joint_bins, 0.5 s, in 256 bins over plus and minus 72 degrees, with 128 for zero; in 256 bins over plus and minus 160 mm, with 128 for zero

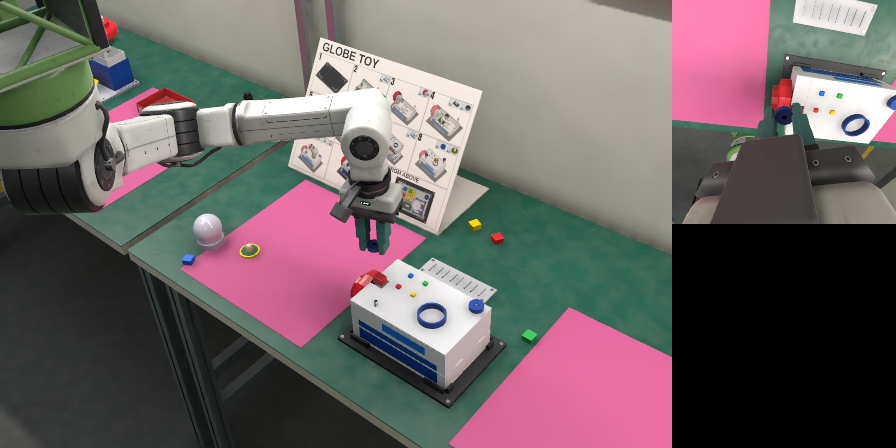R joints -49 63 87 98 -63 -96 -75, 779 -32 157, 0 0 -100, 48 -88 0, 25. Torso joints 535. Base. Camera 142 -854 1068, 43 64 -64, 78 -62 -8

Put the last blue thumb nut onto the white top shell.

133 118 129 140 136 121 32 33 128 128 128 128
